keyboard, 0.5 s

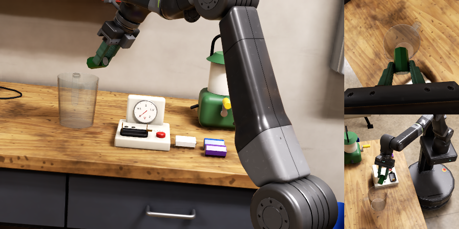R -168 277 1400, -46 85 25, 53 4 85, 33. Camera 490, 3 29 96, 100 -10 0

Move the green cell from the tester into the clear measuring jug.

> a60 f3 w39 k3 e15 l7 x10
